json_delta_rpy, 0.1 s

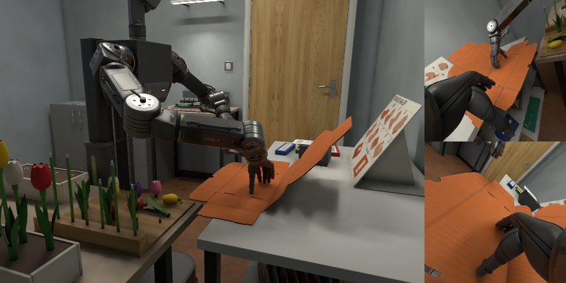R 559 -179 64, 0 3 -100, 13 99 3, 81, tips 12 -10 103, 18 89 104, 3 89 106, -11 90 102, -24 88 86. L 385 78 137, 6 -24 -97, -74 64 -20, 81, tips 13 10 103, 18 -88 105, 4 -89 106, -10 -90 102, -23 -88 86. Base. Camera 723 -1075 413, -32 92 -23, 95 33 0

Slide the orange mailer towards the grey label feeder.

{"right": {"position": {"x": 0.0, "y": 0.2, "z": -1.1}}, "left": {"position": {"x": 1.4, "y": -26.7, "z": -4.9}, "rotation": {"roll": 0.1, "pitch": -5.3, "yaw": -1.0}}}
